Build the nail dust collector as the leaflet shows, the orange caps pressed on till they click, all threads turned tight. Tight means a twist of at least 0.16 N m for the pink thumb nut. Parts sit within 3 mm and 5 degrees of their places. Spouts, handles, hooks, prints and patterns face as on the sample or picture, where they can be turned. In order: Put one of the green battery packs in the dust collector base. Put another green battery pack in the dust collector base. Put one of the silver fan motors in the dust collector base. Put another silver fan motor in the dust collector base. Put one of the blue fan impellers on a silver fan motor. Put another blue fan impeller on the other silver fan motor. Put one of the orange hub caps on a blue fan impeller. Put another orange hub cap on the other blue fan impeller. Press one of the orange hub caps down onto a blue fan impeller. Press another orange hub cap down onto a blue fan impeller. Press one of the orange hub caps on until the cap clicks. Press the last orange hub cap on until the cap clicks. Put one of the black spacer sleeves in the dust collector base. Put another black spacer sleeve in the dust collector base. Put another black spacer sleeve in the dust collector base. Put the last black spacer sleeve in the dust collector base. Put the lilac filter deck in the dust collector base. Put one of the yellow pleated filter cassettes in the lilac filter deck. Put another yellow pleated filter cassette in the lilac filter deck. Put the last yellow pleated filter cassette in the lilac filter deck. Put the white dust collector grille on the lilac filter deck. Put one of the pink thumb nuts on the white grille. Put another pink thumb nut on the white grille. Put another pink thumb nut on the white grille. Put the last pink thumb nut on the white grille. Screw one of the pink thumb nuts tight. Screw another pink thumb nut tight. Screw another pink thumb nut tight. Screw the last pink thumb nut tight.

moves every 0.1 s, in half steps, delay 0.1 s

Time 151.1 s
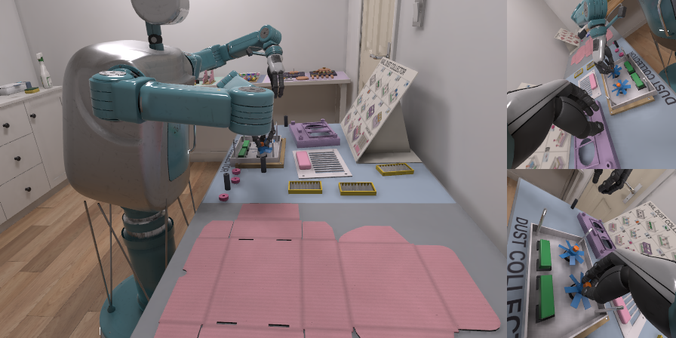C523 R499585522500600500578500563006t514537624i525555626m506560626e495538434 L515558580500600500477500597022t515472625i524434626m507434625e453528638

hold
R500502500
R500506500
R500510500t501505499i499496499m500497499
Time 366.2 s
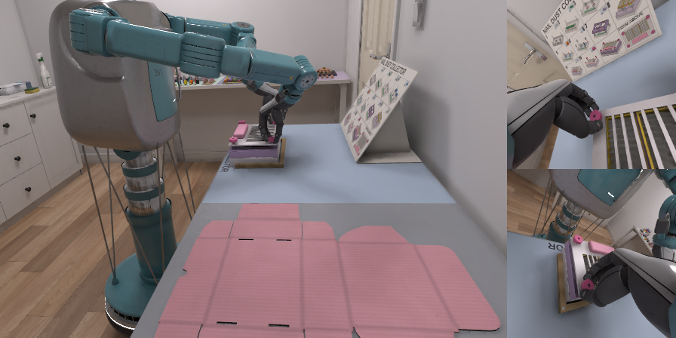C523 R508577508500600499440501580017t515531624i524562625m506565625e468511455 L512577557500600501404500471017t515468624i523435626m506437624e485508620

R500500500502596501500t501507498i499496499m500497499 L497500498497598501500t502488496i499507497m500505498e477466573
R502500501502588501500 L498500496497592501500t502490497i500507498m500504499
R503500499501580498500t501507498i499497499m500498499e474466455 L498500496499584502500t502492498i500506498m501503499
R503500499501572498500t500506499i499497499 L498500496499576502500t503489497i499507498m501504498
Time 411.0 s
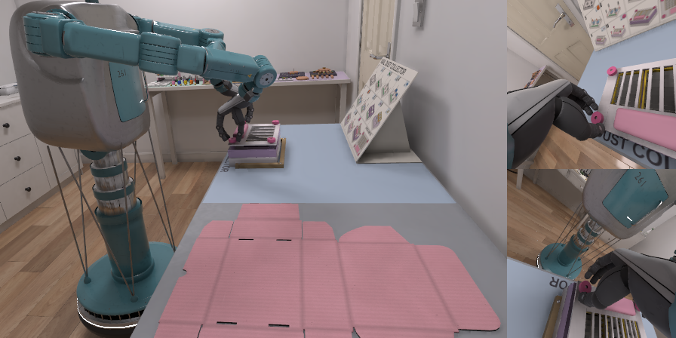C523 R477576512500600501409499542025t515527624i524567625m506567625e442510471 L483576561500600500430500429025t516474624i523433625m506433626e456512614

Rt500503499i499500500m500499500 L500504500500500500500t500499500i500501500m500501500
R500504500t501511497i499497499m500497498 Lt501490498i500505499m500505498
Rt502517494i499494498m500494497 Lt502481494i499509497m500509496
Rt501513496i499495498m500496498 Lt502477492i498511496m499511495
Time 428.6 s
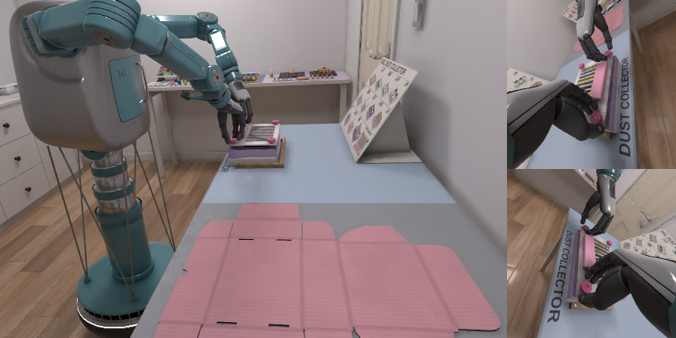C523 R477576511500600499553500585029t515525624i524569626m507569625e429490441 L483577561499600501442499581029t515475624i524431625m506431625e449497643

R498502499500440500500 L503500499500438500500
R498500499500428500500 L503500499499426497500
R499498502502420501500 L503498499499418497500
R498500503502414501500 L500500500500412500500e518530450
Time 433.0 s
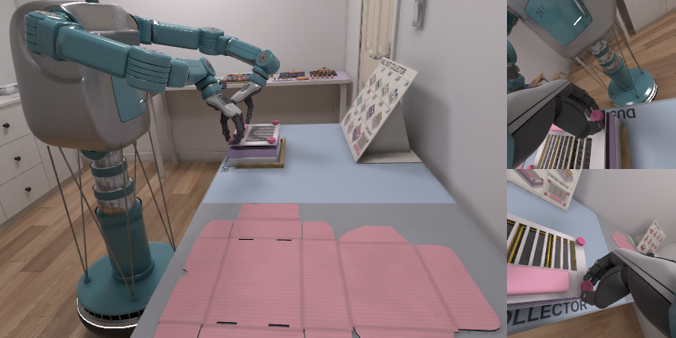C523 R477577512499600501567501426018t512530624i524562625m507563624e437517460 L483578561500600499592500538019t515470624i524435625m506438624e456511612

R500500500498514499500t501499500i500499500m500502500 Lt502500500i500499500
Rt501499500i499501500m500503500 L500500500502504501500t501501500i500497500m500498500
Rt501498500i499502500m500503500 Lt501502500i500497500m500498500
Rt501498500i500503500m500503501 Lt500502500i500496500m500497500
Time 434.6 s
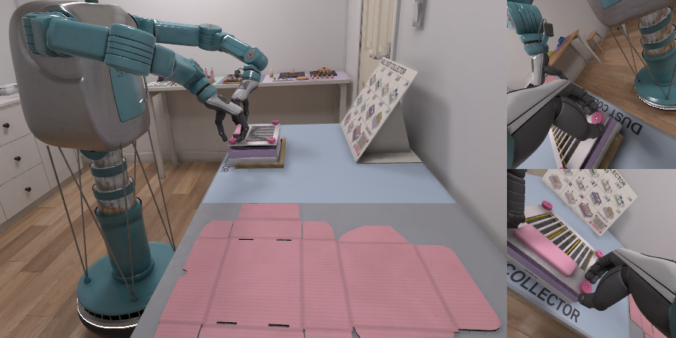C523 R477576512500600500600500492030t515524624i524569625m507569625e433506448 L483576561500600501542499591029t515475624i524431625m506432625e453508631

R500504500500464500500t500508500i500495500m500495500 L500506500500464500500t500495500i500507500m500504500
R500506500t500504500i500495500m500495500 L502510501t500495500i500504500m500504500
Rt500504500i500495500m500495500 L502510501500498500500t500496500i500504500m500504500
R501504498i500498499m500499499 Lt500501500m500499500
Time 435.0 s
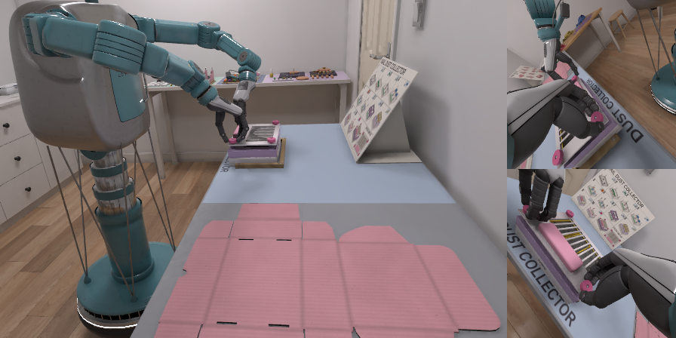C523 R477577512500600500599500514021t515528624i524564626m507564625e430504442 L483577561500600500521500598020t515471624i524435625m506436625e451506637

Rt501511497i499495498m499496498 L500504500500502500500t500491497i499504499m500502499
R500502500500508500500t502520493i499492497m499492496 L500504500501508498500t501481494i498508498m499507497
R500502500500528500500t503523492i498490497m499490496 L500502500501528498500t502475491i498511496m499510496
R500500500500546500500t503523492i498489496e518514528 L500502500502548501500
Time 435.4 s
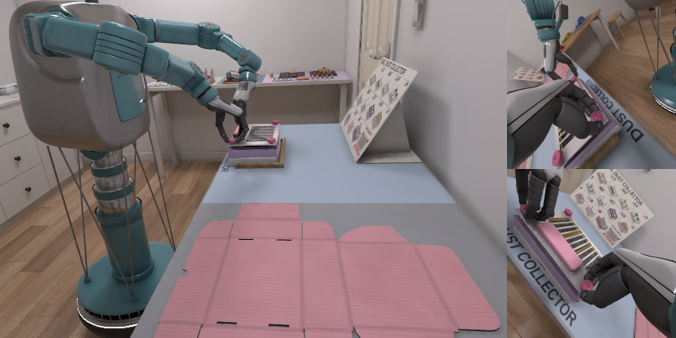C523 R477577512500600500600500510017t514531623i524563625m506563624e430505443 L483577561501600500524500597017t516469624i523437625m506437624e451506637

R503500499500556500500m500490496 L501502498502558501500t501479493i499510497
R501500498500558500500t506522492 L498502499500558500500t499478492i499511496m500510496
R501500498500558500500t509523492i499491497e521516542 L498502499500558500500t497477491e516504441
R501500498498558499500 L498502499502558501500
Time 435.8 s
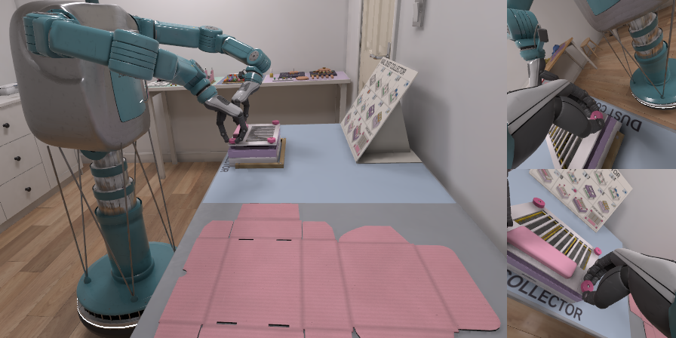C523 R477577512500600500596500471017t510531623i524561624m507564625e434509449 L483577561500600499560501580015t520468624i524437625m505438624e453510628

R500500496498558499500t510522492m499487495 L498502499503558499500
R499500494500558500500 L498502499501558498500t494478492
R499500494499560502500e513516544 L497502501501560498500
R499500494499556502500 L497502501500556500500t492478492
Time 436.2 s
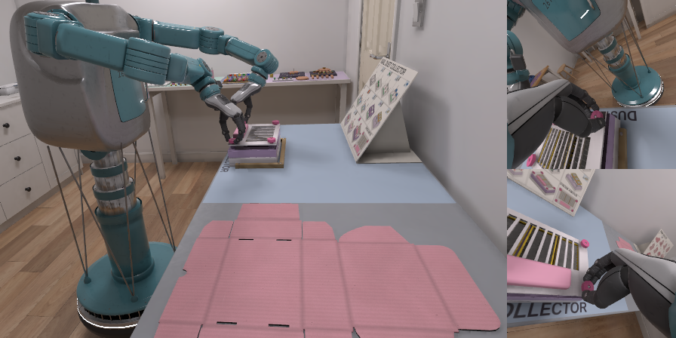C523 R477577512500600501576500435016t511532623i524560624m508565625e437513459 L483577561500600499587500549015t522468624i524437625m505439624e456510615

R498500496498536499500t510522492i498494498m498486494 L497502501502536501500
Lt489478491i498512496m501508497
R499500494499504502500t512522492i497493498
L498502499501502498500
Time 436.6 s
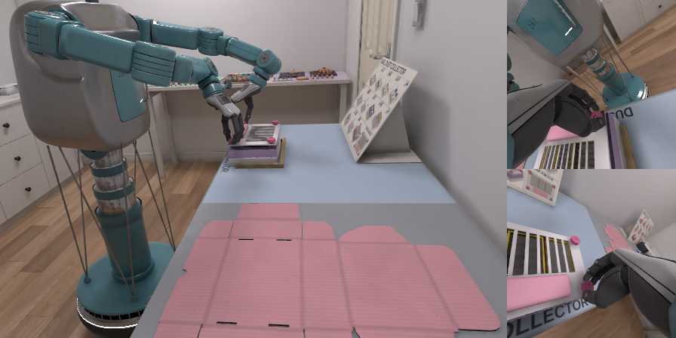C523 R477577512501600500561500421015t510532623i525560624m506565625e439515465 L483577561499600500595501530014t522467624i524437625m505439624e456510607

Lt487478491
Rt513522492
Rt507511497i499496499m500493498 Lt493489496i499506498m501504498
Rt499500500i500499500m500499500 L500500500t501500500i500501500m500501500
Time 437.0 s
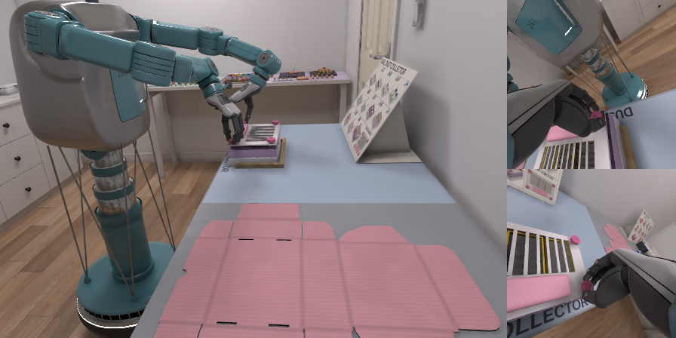C523 R477577512500600500561500421015t511532623i525560624m506564625e439515465 L483577561500600500596500530014t522468624i524437625m505439624e456510607

R499498494t499499500i500501500m500501500 Lt500501500i500499500m500499500
Rt500499500i500502500m500502500 Lt499501500i500498500m500498500
Rt501499500i499503500m500502500 Lt499502500i500498500m500497500
Rt500499500i499502500m500503500 Lt499503500i500497500m500497500
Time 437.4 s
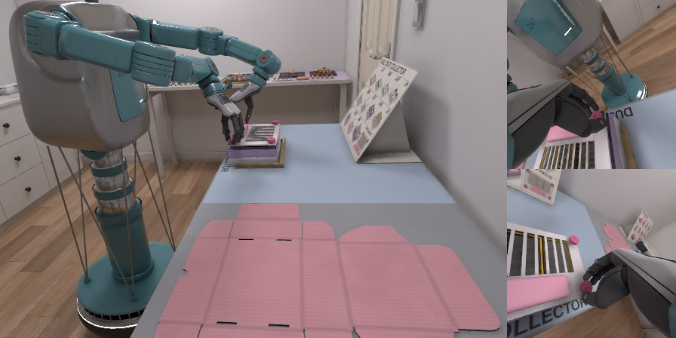C523 R477577511500600500560500420021t511529624i525563625m506566625e439515464 L483577561500600500596500529018t524470624i524435625m505437624e456510607

Rt500497499i500503499 Lt499504500m500496500
Li500499500m500498500
Ri500502500 Lt496503500i500499500m501498500
Rt502498501i499502501 Lt494502500m501498501
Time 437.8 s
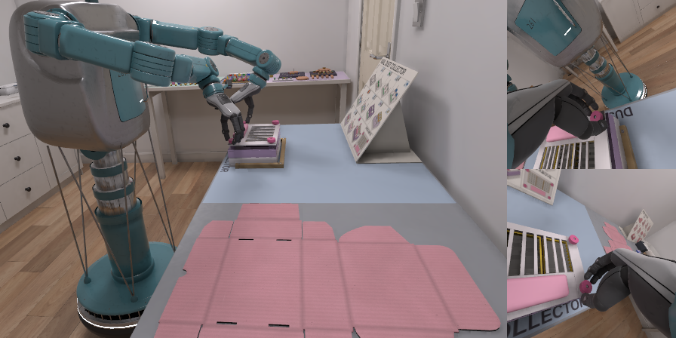C523 R477577511500600500560500420026t511526623i525566624m506568625e439515464 L483577561500600500596500529025t523474624i524433625m505434624e456510606

Rt503499501i499502501m500501500 Li500499500m501498501
R499490497500498500500t503499501i499502501e503486495 L498488503500498500500t496501501m501498501
R496470491500496500500t503500501e505464484 L498468511500496500500i500499500
R491458473501488498500t502494501i500507500m500506500e496452462 L496458528500490500500t498506500i500493500m500493500e502470553
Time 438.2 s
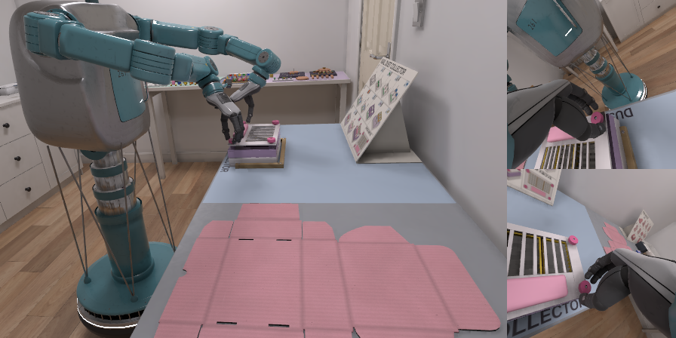C523 R477576511500600500561500421029t514525624i524569625m506569625e439514464 L483576561500600500595500530029t516476624i524432625m506431625e456510607

R482462450500478500500t501490500i500510500m500510500e479456432 L493462552500478500500t499510500i500489501m500490500e495470582
R475470432500470500500e461464412 L488468571500470500500e487476603
R473474426500466500500e450468404 L488472578499466502500e477480606
R473474423500466500500e438470404 L489474581499466502500
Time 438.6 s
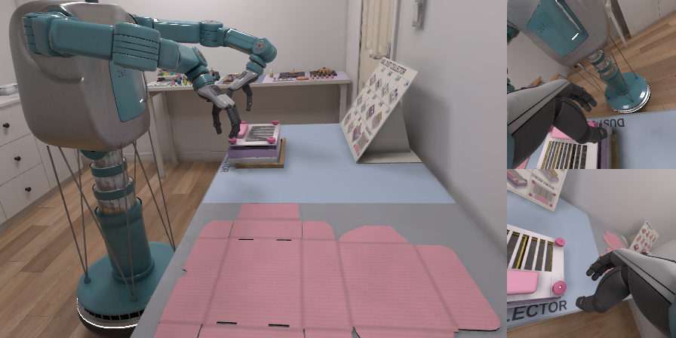C523 R473568500501600500574500432048t515516624i524578625m507579625e435505451 L481568573501600500589499545048t515484625i524421626m506422625e455504623

R473476423499468502500i500501500e430470408 L489476581500466500500m500499500
R473474426499468502500 L488474578500466500500
R474476429502468501500 L488474575499468502500
R479478437500472500500 L489480566501474503500
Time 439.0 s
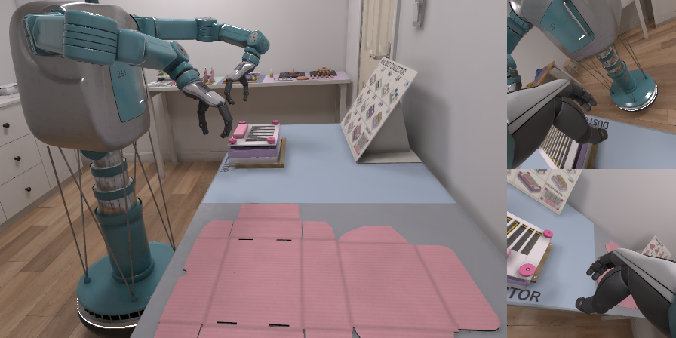C523 R467563484500600500588500452049t515515624i524579625m507579625e421499432 L479562590501600500575500566050t515486625i524421626m506421625e448500644

R483484452500480500500 L494484551502480501500
R490490470500488500500 L497490531500488500500
L499496513500494500500
R499500497 L501500503
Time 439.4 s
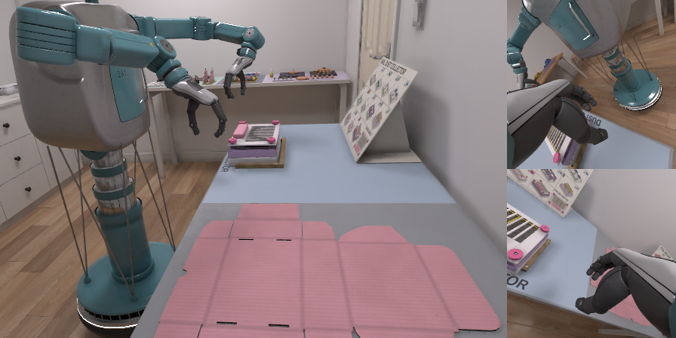C523 R464559475501600500593499464049t515515624i524579625m507579625e406497421 L477559599500600500566500575050t515486625i524421626m506421625e441499655

hold
hold
hold
hold
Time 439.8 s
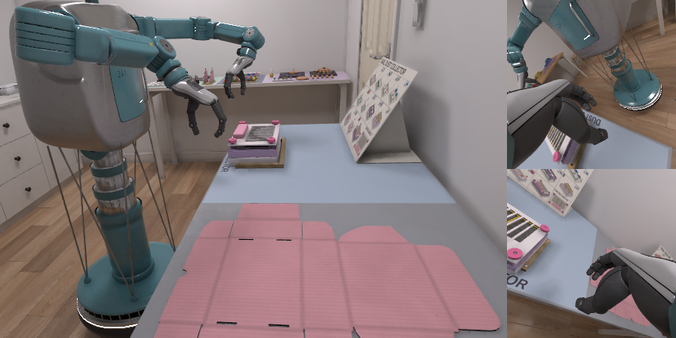C523 R464560475501600500593500464049t515515624i524579625m507579625e405496421 L477560599500600500566500576050t515486625i524421626m506421625e440499655

hold
hold
hold
hold
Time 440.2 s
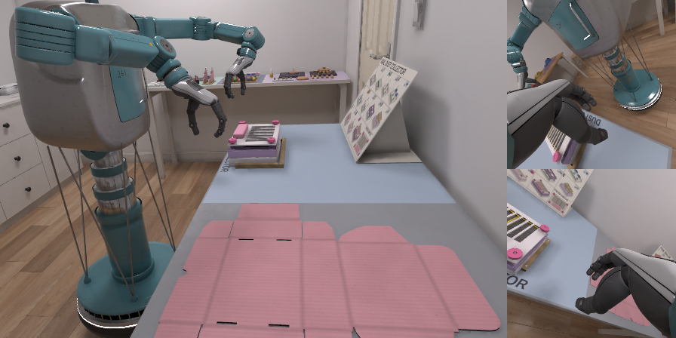C523 R464560475500600500593500464049t515515624i524579625m507579625e405497421 L477560599500600500566500575050t515486625i524421626m506421625e440499655

hold
hold
hold
hold
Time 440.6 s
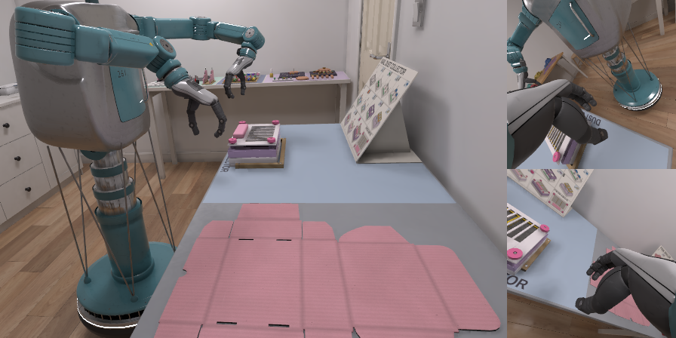C523 R464560475500600500593500464049t515515624i524579625m507579625e405497421 L477560599500600500566500575050t515486625i524421626m506421625e440499655

done
